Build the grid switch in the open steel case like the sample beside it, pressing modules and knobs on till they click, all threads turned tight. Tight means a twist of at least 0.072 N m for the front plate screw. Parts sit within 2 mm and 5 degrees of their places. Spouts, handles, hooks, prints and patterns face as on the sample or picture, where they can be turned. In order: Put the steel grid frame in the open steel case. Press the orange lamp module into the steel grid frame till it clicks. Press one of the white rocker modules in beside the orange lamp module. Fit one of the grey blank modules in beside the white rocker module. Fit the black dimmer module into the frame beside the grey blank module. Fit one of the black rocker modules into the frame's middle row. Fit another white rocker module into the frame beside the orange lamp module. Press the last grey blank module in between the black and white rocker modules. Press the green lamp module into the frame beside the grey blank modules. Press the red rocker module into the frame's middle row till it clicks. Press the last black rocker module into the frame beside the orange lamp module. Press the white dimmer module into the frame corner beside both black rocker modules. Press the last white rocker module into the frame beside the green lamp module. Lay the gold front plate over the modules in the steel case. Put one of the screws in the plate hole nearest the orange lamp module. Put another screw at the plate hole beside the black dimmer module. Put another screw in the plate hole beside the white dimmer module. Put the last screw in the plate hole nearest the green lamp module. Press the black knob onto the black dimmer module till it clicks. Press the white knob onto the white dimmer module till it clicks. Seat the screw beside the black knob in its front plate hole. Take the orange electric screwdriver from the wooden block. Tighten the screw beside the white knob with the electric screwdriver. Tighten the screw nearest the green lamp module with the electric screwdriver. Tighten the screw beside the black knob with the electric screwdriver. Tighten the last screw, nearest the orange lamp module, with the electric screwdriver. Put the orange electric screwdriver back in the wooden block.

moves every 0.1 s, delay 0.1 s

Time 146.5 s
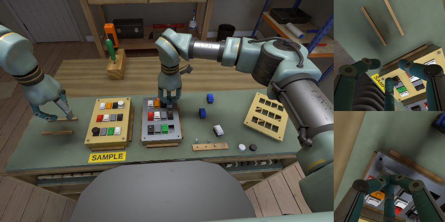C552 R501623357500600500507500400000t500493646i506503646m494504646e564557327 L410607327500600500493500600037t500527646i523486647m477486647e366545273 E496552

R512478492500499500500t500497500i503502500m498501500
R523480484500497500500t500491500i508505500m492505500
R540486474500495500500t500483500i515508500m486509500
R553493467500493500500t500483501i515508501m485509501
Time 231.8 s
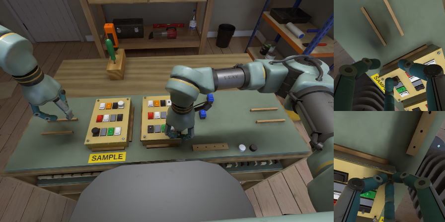C552 R509625318500600500486500401019t500483646i516509646m485509646e579565323 L410607327500600500493500600037t500527646i523486647m477486647e366545273 E496552

Ri501501500m494503500
Rt500499501i498499501m498501501
Rt500502499i497498499m503498499
Rt500506498i494496497m508495497
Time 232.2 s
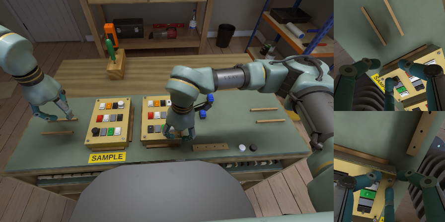C552 R509625318500600500486500401031t500476646i520512647m480512646e579565323 L410607327500600500493500600037t500527646i523486647m477486647e365545273 E496552

Rt500507497i493495496m509495496
hold
Rt500498502i503502502m496502503
Rt500496502i503502502m496502503
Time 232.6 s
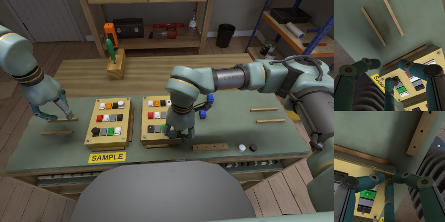C552 R509625318500600500486500401014t500483644i513507643m488507643e579565323 L410607327500600500493500600037t500527646i523486647m477486647e366545273 E496552

Rt500501500i498499500m501499500
Rt500499501i501501501m500500501
Rt500502500i497499499m503498499
Rt500505499i495497498m506497498
